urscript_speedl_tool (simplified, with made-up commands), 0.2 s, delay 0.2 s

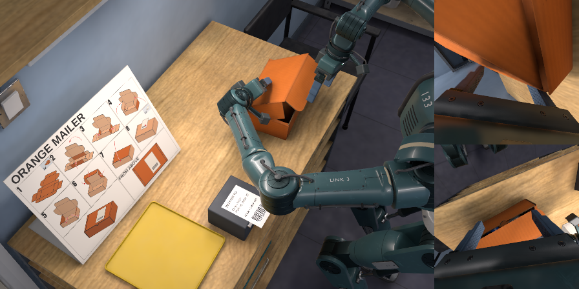R 290 1001 924, -23 96 -14, -58 -25 -78, 100. L 113 1055 968, 36 57 74, -72 68 -17, 90. Base. Camera 1143, 0 81 59, 100 0 0

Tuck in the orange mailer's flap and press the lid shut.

right: speedl(in_tool([-0.047, -0.007, 0.073, 0.00, 0.00, 0.00]), a=5)
right: rq_move(23)
left: speedl(in_tool([0.000, 0.000, 0.000, 0.00, 0.00, 0.00]), a=5)
left: rq_move(45)
set_base([0.000, 0.000, 0.00])
